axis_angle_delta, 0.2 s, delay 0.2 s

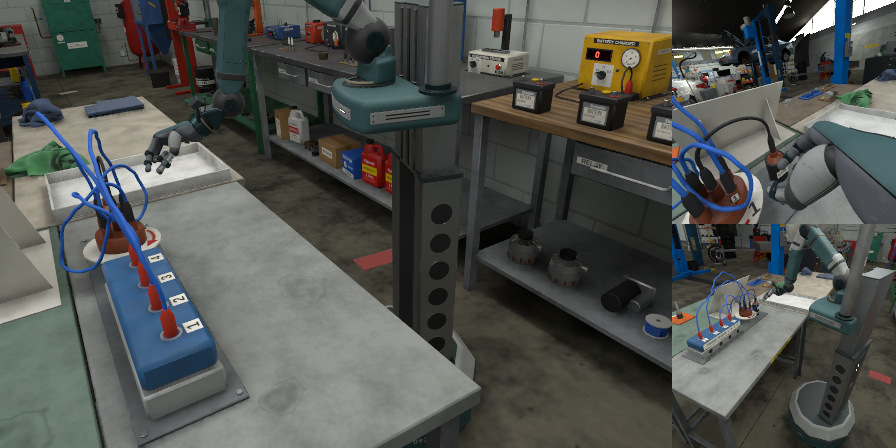R 616 92 1015, 48 59 -65, 77 -64 0, 10, tips 15 29 124, 15 64 125, 7 44 74. Base. Camera 415 1296 1414, -17 -88 -45, -98 21 -5

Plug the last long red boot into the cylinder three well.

position: 1.1 -0.2 -0.5; rotation: -0.01 -0.22 -0.98 0.4; gripper: 1.3; thumb: 0.0 -0.2 0.0; index: 0.0 0.2 0.0; middle: 0.0 0.0 0.0
base: 0.0 0.0 0.0
